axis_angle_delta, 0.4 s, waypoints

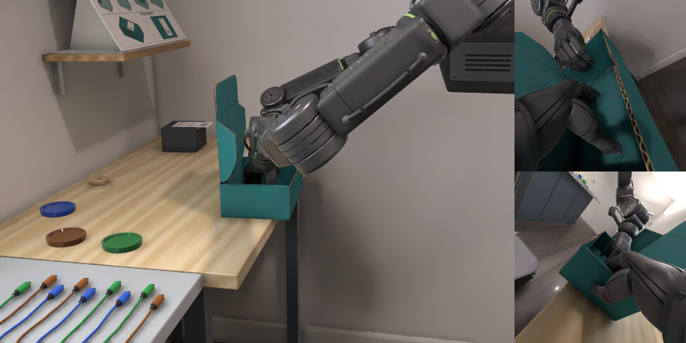R 511 -158 818, -6 28 -96, -26 92 29, 14, tips 13 34 103, 16 61 104, 3 61 103, -11 60 102, -23 60 92. L 489 -23 793, 7 0 -100, -46 89 -3, 81, tips 12 10 102, 18 -89 104, 3 -89 105, -11 -90 102, -24 -88 86. Base. Camera 20 1153 1221, 37 -89 -28, -93 -38 -3

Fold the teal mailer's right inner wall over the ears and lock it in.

right position: 0.0 0.5 -1.2; rotation: -0.99 -0.17 0.00 17.9; gripper: 0.0; thumb: 0.6 3.7 -2.7; index: 0.1 -2.1 -0.7; middle: 0.0 -0.8 -0.2; ring: 0.1 -0.5 -0.2; little: 0.0 0.1 0.0
left position: -0.1 0.2 -1.0; rotation: 0.63 0.76 -0.14 1.0; gripper: 7.2; thumb: 0.1 -0.4 0.1; index: 0.0 0.0 0.0; middle: 0.1 0.6 0.2; ring: 0.0 0.0 0.0; little: 0.0 0.0 0.0
base: 0.0 0.0 0.0
